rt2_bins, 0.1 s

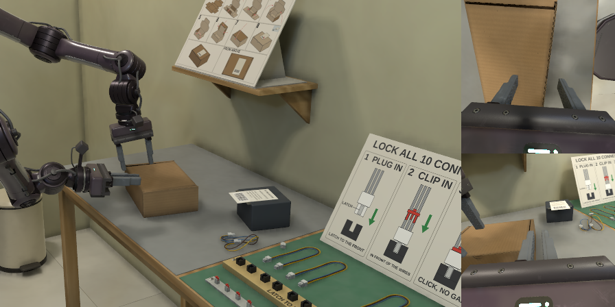R 498 -138 923, 99 -1 -12, -2 -100 -3, 12. L 536 3 921, 14 0 -99, -99 2 -14, 68. Base. Camera 180 -1549 1452, 37 88 -30, 93 -38 3

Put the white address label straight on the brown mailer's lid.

0 137 121 128 110 127 135 227 134 133 129 117 127 142 185 128 128 128
